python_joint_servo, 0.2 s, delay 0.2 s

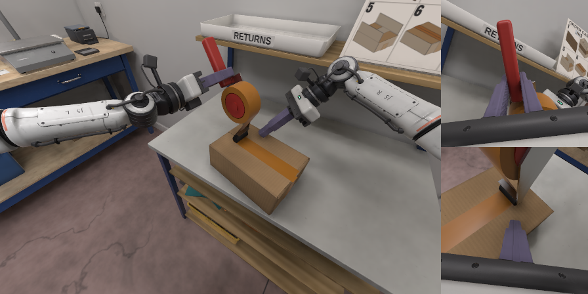R joints 76 33 -69 63 -72 79 -65, 589 -119 921, 1 62 -78, 100 0 0, 0. L joints 85 43 -94 103 -29 -18 150, 640 14 1092, 73 -69 2, -56 -59 58, 22. Torso joints 323. Base. Head 3 46. Camera 148 4 1294, 70 4 -71, 5 -100 0
right.servo_j([1.335, 0.580, -1.200, 1.094, -1.253, 1.383, -1.130])
right.gripper.move(0.000)
left.servo_j([1.481, 0.754, -1.646, 1.795, -0.504, -0.321, 2.621])
left.gripper.move(0.022)
torso.move(0.323)
base.move(0.000, 0.000, 0.000)
head.move(0.051, 0.798)

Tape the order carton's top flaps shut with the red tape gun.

right.servo_j([1.325, 0.570, -1.209, 1.082, -1.263, 1.377, -1.135])
left.servo_j([1.291, 0.765, -1.398, 1.600, -0.476, -0.072, 2.562])
left.gripper.move(0.000)
